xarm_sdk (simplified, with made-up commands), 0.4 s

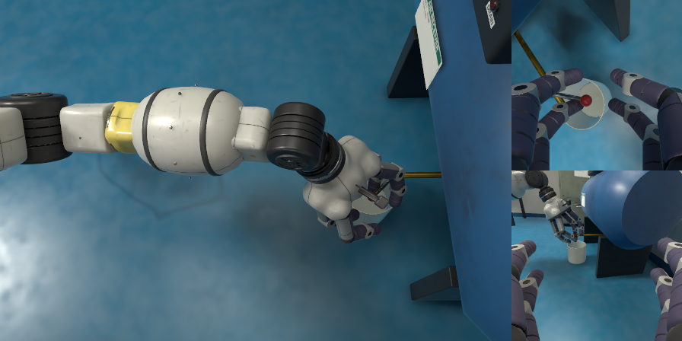R 697 -107 357, 44 89 -7, 90 -44 9, 202, tips 29 -117 235, 29 116 235, -29 116 235, -29 -116 235. L 803 413 220, 48 -19 -86, -74 -60 -28, 45, tips 29 35 235, 29 -36 235, -29 -36 235, -29 35 235. Camera 545 188 1143, 3 36 -93, 98 -20 -4
right.set_servo_cartesian([697.0, -107.4, 356.8, 128.1, -83.4, 115.7])
right.set_gripper_position(850)
right.move_thumb(29.5, -116.6, 234.7)
right.move_index(29.5, 116.4, 234.7)
right.move_middle(-29.5, 116.4, 234.7)
right.move_ring(-29.5, -116.4, 234.7)
left.set_servo_cartesian([802.9, 413.0, 220.1, -161.7, -25.6, -59.0])
left.set_gripper_position(191)
left.move_thumb(29.5, 35.1, 234.8)
left.move_index(29.5, -35.8, 234.9)
left.move_middle(-29.5, -36.0, 234.8)
left.move_ring(-29.5, 34.9, 234.6)

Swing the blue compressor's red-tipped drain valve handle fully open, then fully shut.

right.set_servo_cartesian([696.6, -108.2, 356.6, 128.0, -83.5, 115.8])
left.set_servo_cartesian([832.3, 384.0, 235.6, -166.6, -34.0, -43.5])
left.set_gripper_position(193)
left.move_thumb(29.5, 34.8, 235.0)
left.move_index(29.5, -35.6, 234.9)
left.move_middle(-29.5, -34.5, 234.0)
left.move_ring(-29.5, 35.3, 234.7)
